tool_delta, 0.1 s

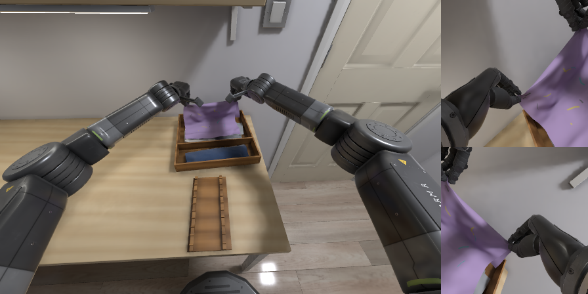R 67 347 641, -7 87 48, -39 -47 79, 0, tips 15 38 125, 21 49 125, 3 48 126, -12 46 122, -28 49 109. L -149 355 612, -7 87 48, -16 47 -87, 0, tips 15 -38 126, 23 -51 126, 4 -51 126, -12 -47 122, -28 -49 109. Base. Head -3 36. Camera 496, 1 72 69, 100 -1 0

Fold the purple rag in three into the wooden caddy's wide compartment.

R503488502503501500500t501512496i499492497m501497499r500501500l500500500 L503511502497501500500t501486496i498509497m500504498r500499500l500499500 E500500
